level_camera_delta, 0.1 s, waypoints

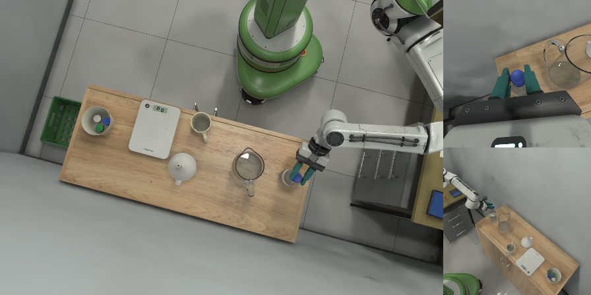R 254 1072 -3, -36 60 -72, -89 0 45, 30. Camera 1302, 0 100 9, 100 0 0

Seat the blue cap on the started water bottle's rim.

R500503500500501500496
